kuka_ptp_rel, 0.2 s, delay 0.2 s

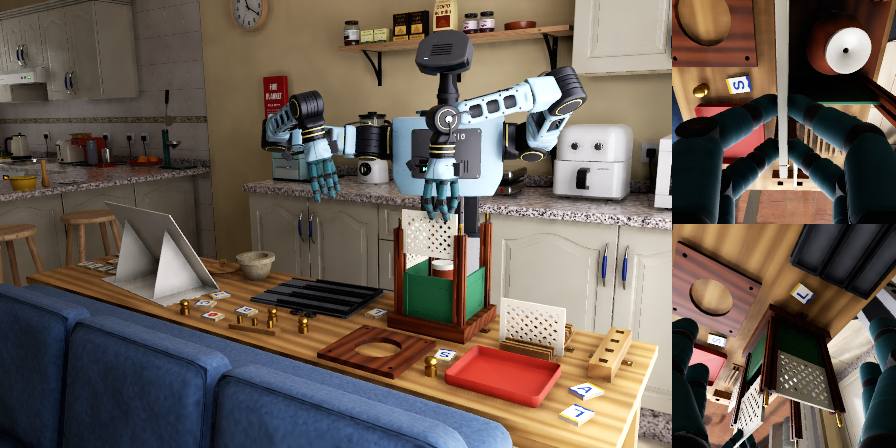R joints 106 73 -87 112 -68 98 34, 409 -275 340, -3 21 -98, -99 -16 0, 112, tips 19 -66 131, 19 66 131, -19 66 131, -19 -66 131. L joints 122 15 -113 93 119 -76 46, 451 13 297, 2 -1 -100, -93 37 -2, 0, tips 19 7 130, 19 -9 130, -19 -8 131, -19 8 130. Torso joints 719. Base. Camera 1811 119 556, -95 -25 -20, -25 97 -2

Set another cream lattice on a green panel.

L: PTP_REL {A1 -0.82, A2 -0.22, A3 -0.63, A4 0.18, A5 -0.79, A6 1.02, A7 0.33}
L: GRIP(0.0)
